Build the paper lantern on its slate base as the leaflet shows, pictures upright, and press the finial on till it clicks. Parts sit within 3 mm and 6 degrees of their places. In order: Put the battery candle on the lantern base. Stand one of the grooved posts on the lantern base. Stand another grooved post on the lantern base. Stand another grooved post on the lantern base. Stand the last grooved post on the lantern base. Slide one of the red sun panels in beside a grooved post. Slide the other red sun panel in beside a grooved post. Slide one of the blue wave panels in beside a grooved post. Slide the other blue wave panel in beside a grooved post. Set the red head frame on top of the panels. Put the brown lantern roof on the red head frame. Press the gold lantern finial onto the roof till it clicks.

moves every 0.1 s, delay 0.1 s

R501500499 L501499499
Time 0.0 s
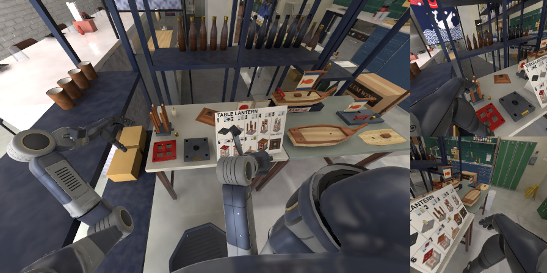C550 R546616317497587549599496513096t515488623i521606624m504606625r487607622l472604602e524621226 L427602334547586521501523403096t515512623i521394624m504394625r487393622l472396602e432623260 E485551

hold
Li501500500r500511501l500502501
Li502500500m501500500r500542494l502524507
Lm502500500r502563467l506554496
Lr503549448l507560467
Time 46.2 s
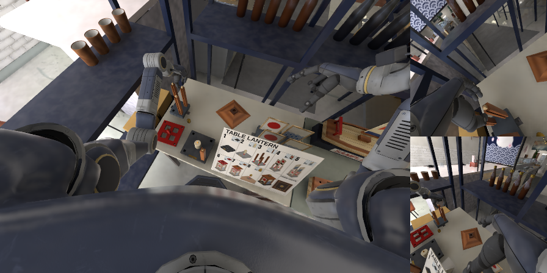C567 R575585323450587498496500600096t515488623i524605624m506606625r490540567l478539560e612601250 L469646389500600500461500408036t515479624i524428625m507428625r490460566l478461559e445616292 E508567

L500514498
L500508498
L500504499
L499501499
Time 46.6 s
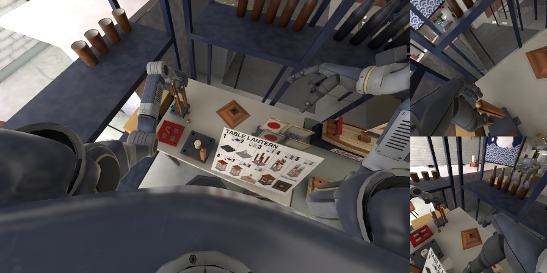C567 R575585323450587498496500600096t515488623i524605624m506606625r490540567l478539560e612601250 L469652389500600500460500408036t515479624i524428625m507428625r490460566l478461559e445617291 E508567

hold
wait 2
Lt500496500i500504500m500505500
hold
Li500504500m500505500
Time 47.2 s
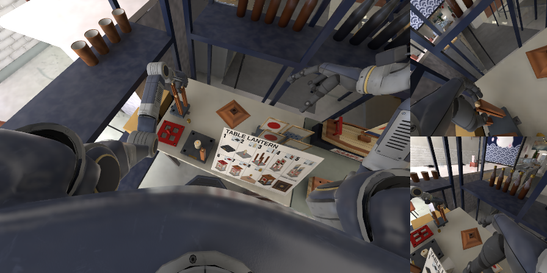C567 R575585323450587498496500600096t515488623i524605624m506606625r490540567l478539560e612601250 L469652389500600500460500408030t515476624i524431625m507431625r490460566l478461559e445617291 E508567

Lt500497500i500504500m500505500
Li500504500m500505500
Lt500497500i500504500m500505500
Lt500497500i500504500m500505500
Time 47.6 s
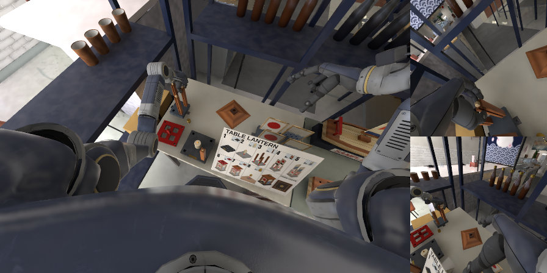C567 R575585323450587498496500600096t515488623i524605624m506606625r490540567l478539560e612601250 L469652389500600500460500408021t515473624i524435625m507437625r490460566l478461559e445617291 E508567

Lt500497500i500504500m500505500
Lt500499500i500504500m500502500
Lt500501500i500504500m500499499
Li500504500
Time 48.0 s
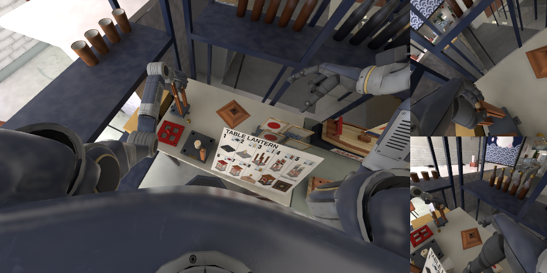C567 R575585323450587498496500600096t515488623i524605624m506606625r490540567l478539560e612601250 L469652389500600500460500408018t515473624i524440625m507440625r490460566l478461559e445617291 E508567

Lt500495499i500500499m500503499
Lt501490498i499501499m499505499r500499498l501500498
Lr500500497
L500494499t501493499r500500497l501500497
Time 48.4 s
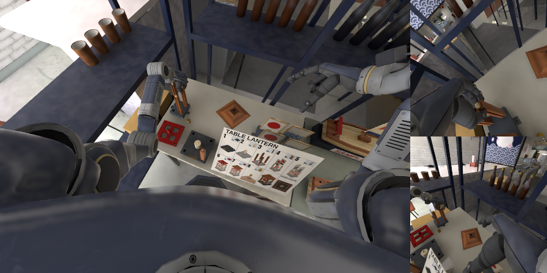C567 R575585323450587498496500600096t515488623i524605624m506606625r490540567l478539560e612601250 L469652389500600500460500408016t515471624i523439625m506440625r490460564l479461558e445617291 E508567

L500486498i500503499r500500497
L501479496t500494499r500500497l500500498
L502475493r500500497l500500498
L507472485
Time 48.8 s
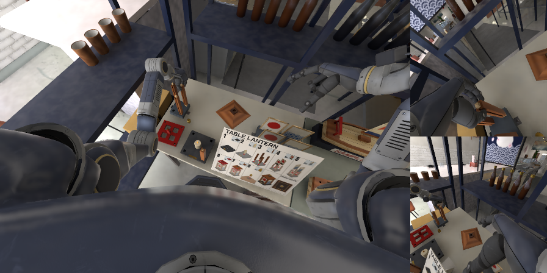C567 R575585323450587498496500600096t515488623i524605624m506606625r490540567l478539560e612601250 L470645388500600500460500408016t515471624i524440625m506440625r490460560l479461555e445617292 E508567

L514470474r500499498l500499498
L521473465499500500500
L526477460
L529482457t499493498r499499499l500499499
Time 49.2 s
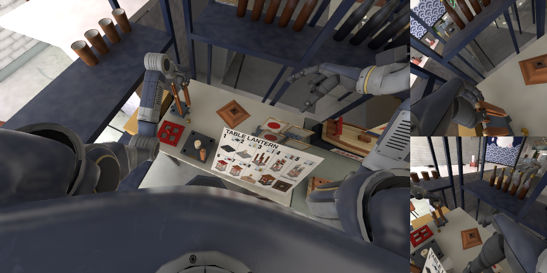C567 R575585323450587498496500600096t515488623i524605624m506606625r490540567l478539560e612601250 L479633374500600500461500408016t515471624i524440625m506440625r491459558l479460553e447620286 E508567

L529486456
L529490456
L528494455
L528499454
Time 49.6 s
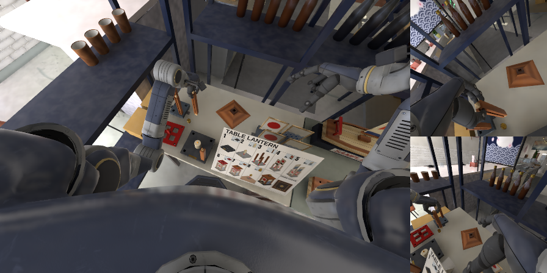C567 R575585323450587498496500600096t515488623i524605624m506606625r490540567l478539560e612601250 L491628355500600500461500408016t515471624i524440625m506440625r490458558l478459552e450624278 E508567

L527503453
L527506453
L527508454
L525513458
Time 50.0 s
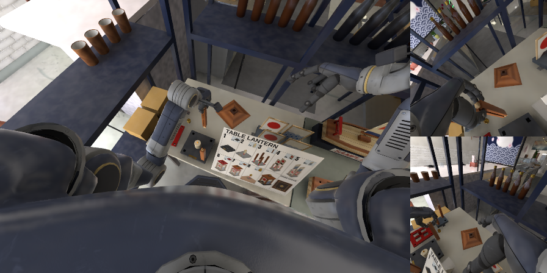C567 R575585324450587498496500600096t515488623i524605624m506606625r490540567l478539560e612601251 L504631335500600500461500408016t515471624i524440625m506440625r490458558l478459552e451627266 E508567

L522521464
L515525475
L507526487
L501521495m500505498r500499499
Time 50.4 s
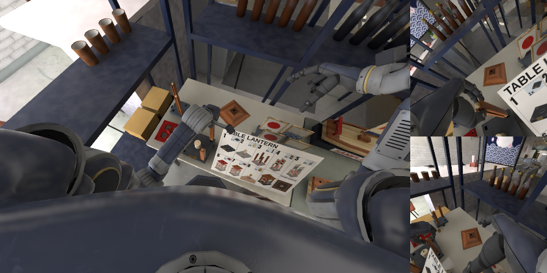C567 R575585324450587498496500600096t515488623i524605624m506606625r490540567l478539560e612601251 L511641324500600500461500408016t515471624i524440625m506440625r490458558l478459552e449628255 E508567

L499513499
L499507500
hold
L499501499
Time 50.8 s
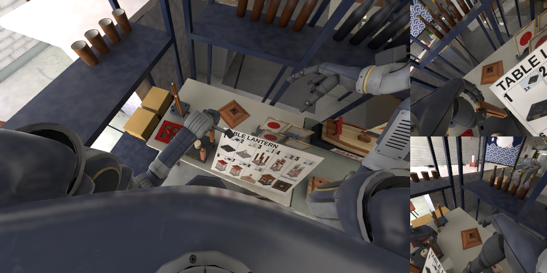C567 R575585324450587498496500600096t515488623i524605624m506606625r490540567l478539560e612601251 L511645324500600500461499408016t515471624i524440625m506440625r490458557l478459552e449628252 E508567

hold
hold
hold
L496500503
L494501505
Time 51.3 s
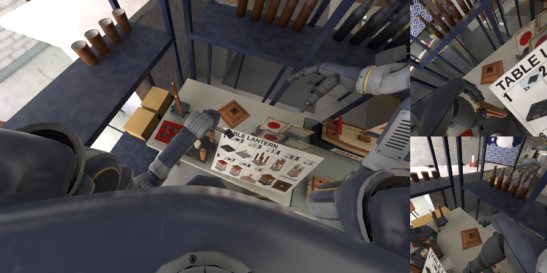C567 R575585324450587498496500600096t515488623i524605624m506606625r490540567l478539560e612601251 L511645324500600500460500408016t515471624i524440625m506440625r490458557l478459552e449628252 E508567

L495503503
L498504500
L499504499
L499505499
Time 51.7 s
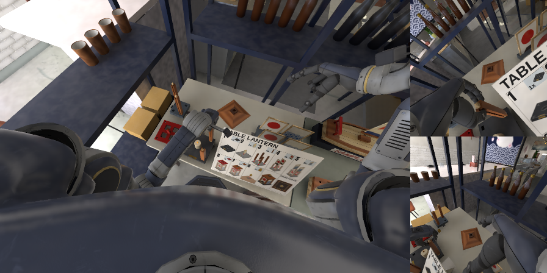C567 R575585324450587498496500600096t515488623i524605624m506606625r490540567l478539560e612601251 L510647326500600500461499408016t515471624i524440625m506440625r490458557l478459552e449628251 E508567

L500507499501500501500
L502507498
L503507497501501501500
L502507497501501502500
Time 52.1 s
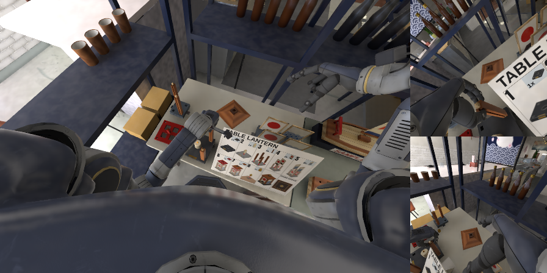C567 R575585324450587498496500600096t515488623i524605624m506606625r490540567l478539560e612601251 L511650325499600500460500408016t515471624i524440625m506440625r490458557l478459552e448628250 E508567

L501504498
L500501499
L499500499
hold
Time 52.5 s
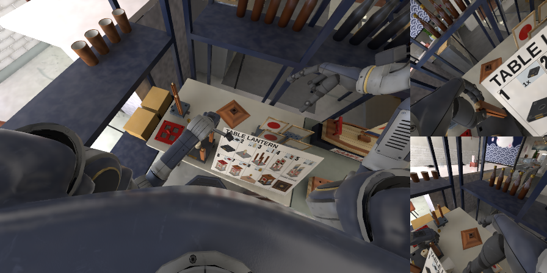C567 R575585324450587498496500600096t515488623i524605624m506606625r490540567l478539560e612601251 L512652325497600501460500408016t515471624i524440625m506440625r490458557l478459552e448628250 E508567

hold
Rt500504501i500493501m500496500 L499499499t501495499i500501500m500504498
Rt500512501i500485501m500488500 L499498499t500498500m500501500
Ri500486500m500488500 Lt500501500i500499500m500499500
Rt500512500i500489500m500488500 Lt500502500i500498500m500498500
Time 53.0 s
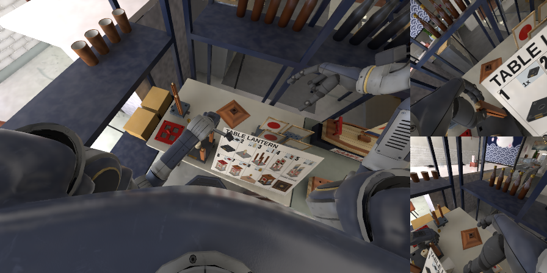C567 R575585324450587498496500600081t515498624i524591625m506596625r490540567l478539560e612601251 L512651325497600501460500408017t515472625i524439625m506440625r490458557l478459552e448627251 E508567

Rt500512500i500488500m500488500 L499498499t500503500i500496500m500497500
Rt500513500i500487500m500488500 L499496499t500504500i500495500m500496500
Rt500513500i500488500m500488500 L499488499t500506500i500491500m500490500r500501504l500502502
Rt500511500i500495500m500488500 L498479500t500504500m500491500l501502503
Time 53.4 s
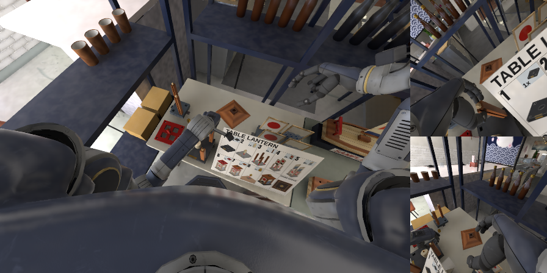C567 R575585324450587498496500600051t515513624i524576625m506581625r490540567l478539560e612601251 L512649325497600501460500408028t515477624i524433625m506434625r490458558l478459553e448628252 E508567

Rt500508500i500496500m500495500 L496471502501500501500l500501502
R497500500t500502500m500496500 L491466505501501502500i500498500r500500502l500500502
R488502503501497497500t500498500i500499500m500499500 L481464511502503504500r500500502
R477505506501494494500t500505499i500497499m500495499r500500499l501500499 L471466518503503506500r500500502l501500502
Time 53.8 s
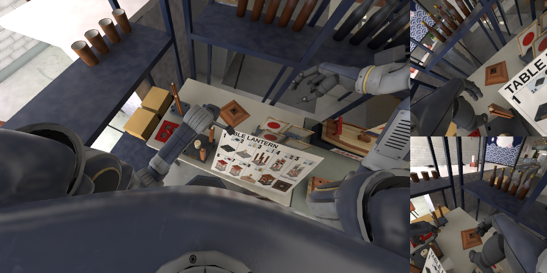C567 R573585324451587497494500600039t515519624i524572625m506574625r490540567l478539560e612601252 L507635328494600504458501409036t515479624i524428625m506428625r490459562l478461556e450627260 E508567

R465509511501492491500t500502500i500499500m500499500l501500500 L464470522503503506500r500500502
R456512515502490489500t500505500i500498500m500498500 L460474523503503506500r500500502l500500502
R450513516503488488500t500499500i500501500m500501500 L458478523503503506500r500500502l500500502e496497521
R449514516503487488500t500499500 L457481523503503506500
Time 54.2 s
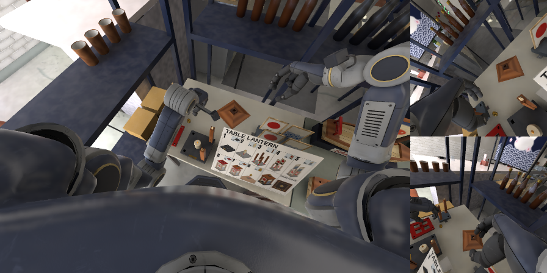C567 R557591330466594493479500598033t515523624i524571625m506571625r490540566l479539560e611598263 L491623338485598509454501411036t515479624i524428625m506428625r490459564l478461558e451626269 E508567

R449514516504487488500e492486537 L456483522503503506500r500501501l501500501
R449514515505488488500e489485537 L455483520503503505500r500501501
R450515515506488488500 L454483518503503505500
R450515515506487488500 L454484517503503506500
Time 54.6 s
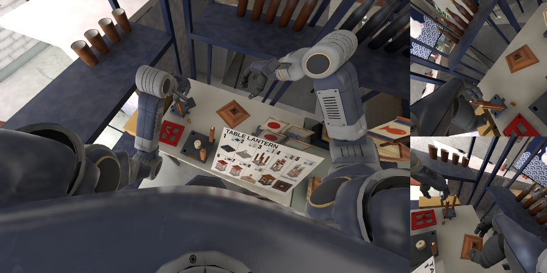C567 R535598338486599495460499592036t515522624i524572625m506572625r490540566l479539560e606592280 L471615348477596514449501414036t515479624i524428625m506428625r490460566l479461559e447624275 E508567

R450515515506487489500 L453484515503503506500
R450515516507488489500e473487534 L452484513503503505500
R450516515507488490500e470486532 L452484512503503505500
R450516514508488490500e467488529 L452485511504503505500
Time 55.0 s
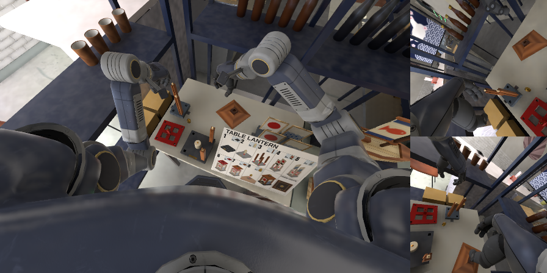C567 R514605345504600502443500582036t515522624i524572625m506572625r490540566l479539560e593586295 L450609354470594519445500416036t515479624i524428625m506428625r490460566l479461559e442622281 E508567

R451516514508488491500e465490526 L452485511504503505500
R452516514509488492500 L452485512504503505500
R453517515509488492500 L456486513504503506500
R453519515509488492500 L462487513504503506500
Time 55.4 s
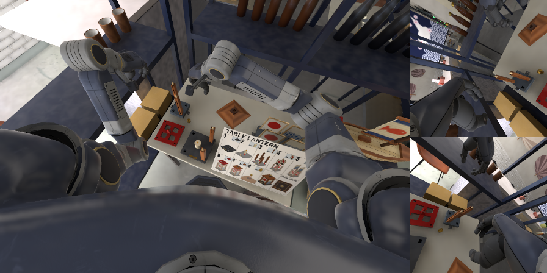C567 R493612352516597517429500570036t515522624i524572625m506572625r490540566l479539560e577582305 L429602360464590526441500419036t515479624i524428625m506428625r490460566l479461559e435618286 E508567

R456523515510488492500e462495511 L472490510503502505500
R459527515511487492500e465497507 L483494506503501503500
R463530516511487493500e467501503 L493496502
R466534517511488494500e468504500
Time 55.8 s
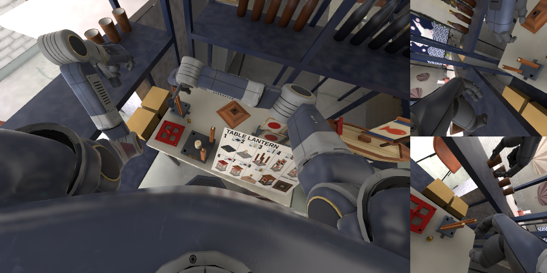C567 R474624360523591535416500555036t515522624i524572625m506572625r490540566l479539560e561581309 L420599364461587530439500421036t515479624i524428625m506428625r490460566l479461559e432616288 E508567

R469537517511488495500
R473537516511488495500
R483536514508492497500
R493534511504496499500
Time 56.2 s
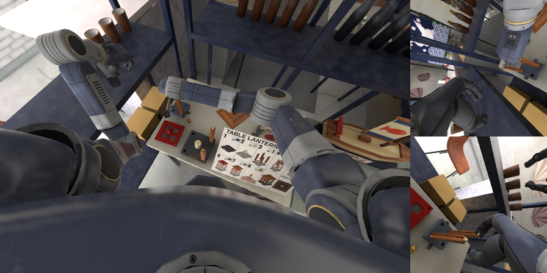C567 R462639368523583551409501541036t515522624i524572625m506572625r490540566l479539560e548584307 L420599364461587530439501421036t515479624i524428625m506428625r490460566l479461559e432616288 E508567

R501529509502498500500
R505524507
R505519505
R504513503
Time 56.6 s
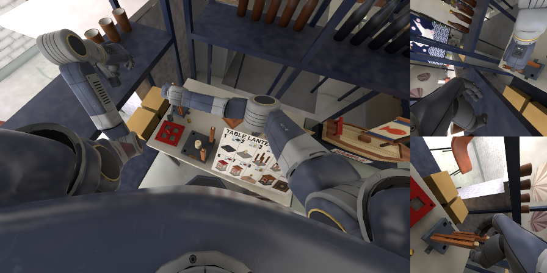C567 R462650371523582553408500539036t515522624i524572625m506572625r490540566l479539560e544588305 L420599364461587530439501421036t515479624i524428625m506428625r490460566l479461559e432616288 E508567

R503507501
R502503499
hold
R501499499
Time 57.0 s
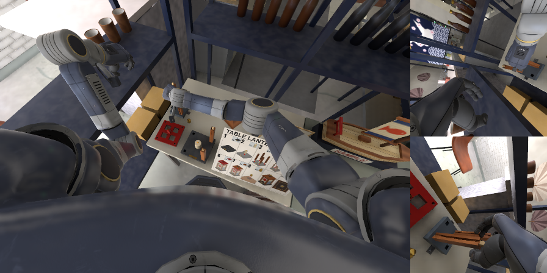C567 R462653372522582553408500539036t515522624i524572625m506572625r490540566l479539560e544589304 L420599364461587530439501420036t515479624i524428625m506428625r490460566l479461559e432616288 E508567

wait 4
R501498498
R502498497e500496502 L502499498
Re500496502
hold
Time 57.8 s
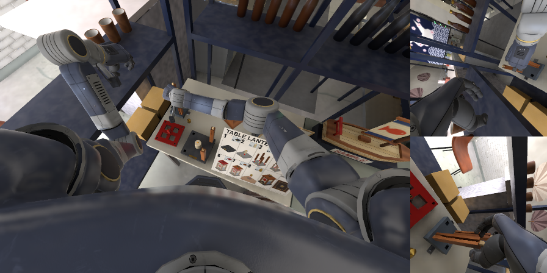C567 R463652372522582553408500539036t515522624i524572625m506572625r490540566l479539560e544588305 L420599364461587530439501420036t515479624i524428625m506428625r490460566l479461559e432616288 E508567

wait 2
R501499499t500504500i500496500m500496500
hold
R501499499t500504500m500496500
Rt500504500i500496500m500496500
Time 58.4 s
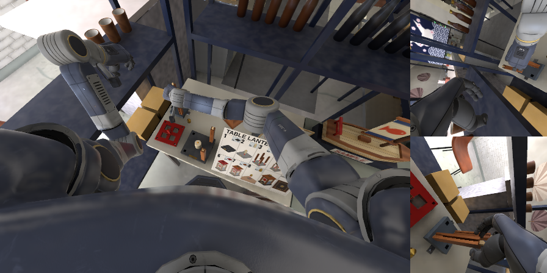C567 R463652372522582553408500539029t515525624i524568625m506569625r490540566l479539560e544588305 L420599364461587530439501420036t515479624i524428625m506428625r490460566l479461559e432616288 E508567

Rm500496500
Rt500503500i500496500m500496500
Rt500503500i500496500m500496500
Rt500504500m500496500
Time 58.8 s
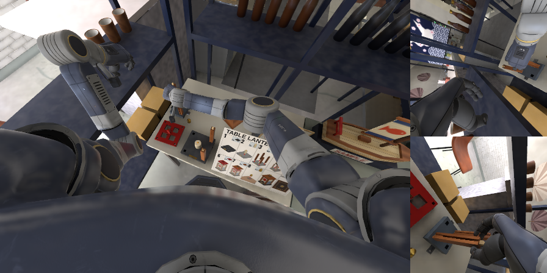C567 R463652372522582553408500539021t515529624i524564625m506564625r490540566l479539560e544588305 L420599364461587530439501420036t515479624i524428625m506428625r490460566l479461559e432616288 E508567

Ri500496500m500496500
Rt499500500i500501500m501500500
Rt500504499i500499500m500499499l500500499
Rt501508498i499498499m500497498r500500497l500500497
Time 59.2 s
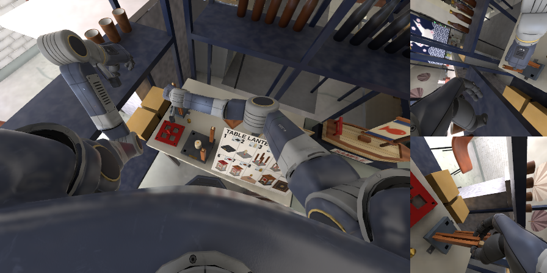C567 R463652372522582553408500539019t515529625i524563625m507562625r490540566l479539559e544588305 L420599364461587530439501420036t515479624i524428625m506428625r490460566l479461559e432616288 E508567

R501494499
R501486499i499496499m500496499r500500497l500500497
R502478498500499500500r500500497
R503474496500496500500r500500497l500501498
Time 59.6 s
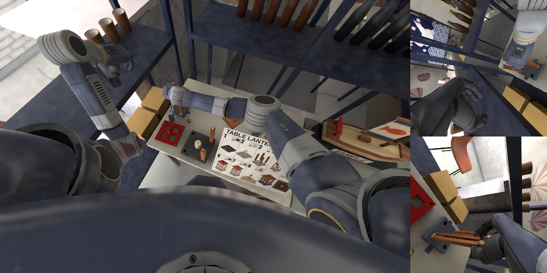C567 R463647372522582553408500539017t516530624i523562625m507562625r490540562l479539556e546586306 L420599364461587530439501420036t515479624i524428625m506428625r490460566l479461559e432616288 E508567

R504466494500491500500t500507498i500497499r500500497l500501498
R506457492500485500500
R508451489500479500500r500501498l500501498e532476511
R511450486500476500500e535471510
